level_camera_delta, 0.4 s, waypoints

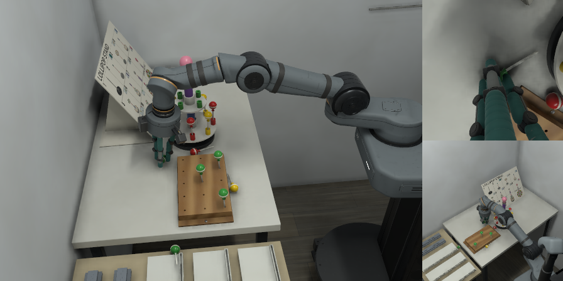R -195 890 1010, -14 99 8, 14 -6 99, 24. Base. Camera 906, -3 63 78, 100 4 0

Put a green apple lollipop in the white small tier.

R493406462481503512492 B500500500
